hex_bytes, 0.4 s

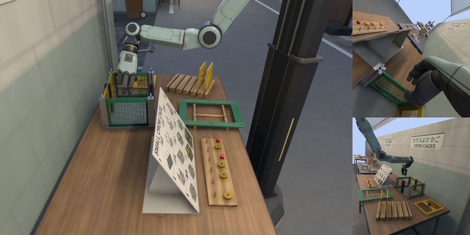R -207 529 1027, -20 98 -7, 4 -6 -100, 29, tips 19 32 148, 31 80 150, 7 79 150, -13 49 75. Base. Camera 737, 1 55 84, 100 -3 0

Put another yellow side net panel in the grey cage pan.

B0649767F83884AC11BA380080080080080080080D803800800805826800800800
